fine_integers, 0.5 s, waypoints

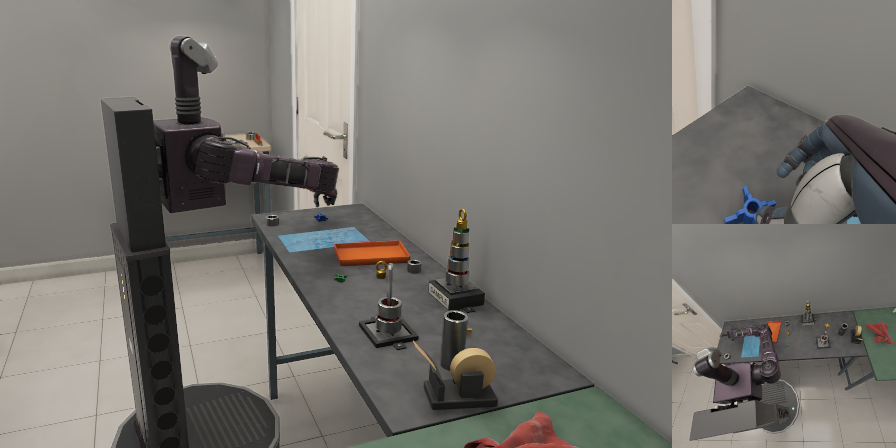R 544 189 867, 3 42 -91, 100 -8 0, 17, tips 12 18 104, 13 60 105, 5 36 62, -8 34 55, -18 33 50. Base. Camera -327 -1505 1478, 45 83 -34, 88 -48 1
54438,18923,86746,-20620,-19070,-4558,1708,1231,1844,10424,1278,5994,10538,534,3629,6207,-836,3390,5539,-1792,3282,5024,0,0,0

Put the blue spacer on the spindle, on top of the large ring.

54376,19759,84718,-20626,-19073,-4555,1690,1192,1852,10466,1231,6028,10576,530,3628,6216,-840,3389,5541,-1807,3305,5028,-11,-18,-1
